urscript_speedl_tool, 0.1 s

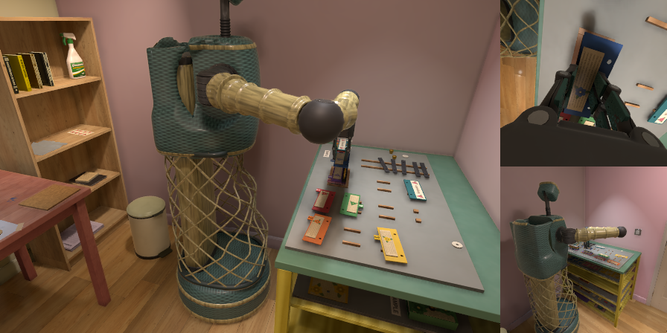R 385 515 1203, 0 100 0, 95 0 -33, 31. Base. Camera 632, 0 43 90, 100 0 0

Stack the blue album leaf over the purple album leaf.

speedl(in_tool([-0.002, 0.001, 0.031, 0.00, 0.00, 0.00]), a=5)
rq_move(206)
set_base([0.000, 0.000, 0.00])
